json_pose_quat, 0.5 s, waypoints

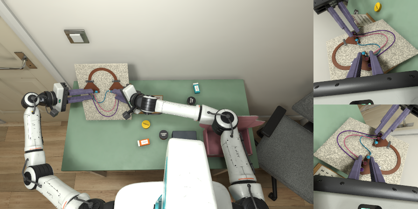R 573 225 178, 48 62 -62, 54 34 77, 25. L 577 355 179, 36 -74 -57, -53 34 -78, 25. Base. Camera 106 46 1165, 38 -1 -92, -3 -100 0
{"right": {"position": [0.573, 0.225, 0.178], "rotation": [0.093, 0.383, 0.814, 0.427], "gripper": 0.025}, "left": {"position": [0.577, 0.355, 0.179], "rotation": [0.026, -0.340, 0.818, -0.464], "gripper": 0.025}, "base": [0.000, 0.000, 0.000]}

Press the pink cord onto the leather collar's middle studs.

{"right": {"position": [0.509, 0.205, 0.227], "rotation": [0.095, 0.382, 0.816, 0.424], "gripper": 0.065}, "left": {"position": [0.515, 0.378, 0.228], "rotation": [0.026, -0.342, 0.816, -0.466], "gripper": 0.065}}
